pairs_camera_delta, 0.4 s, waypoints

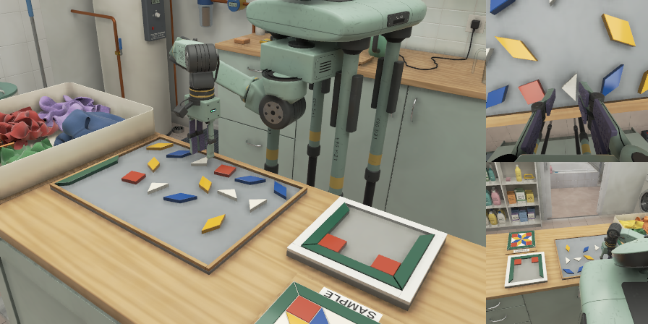R -106 -36 1199, -1 89 46, -71 -33 62, 40. Base. Camera 576, 1 -89 -46

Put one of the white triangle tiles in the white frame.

position x=-2 y=+1 z=+3 rotation rx=+0.2 ry=+0.0 rz=+0.1 | base forward=+0 left=+0 turn_left=+0.0
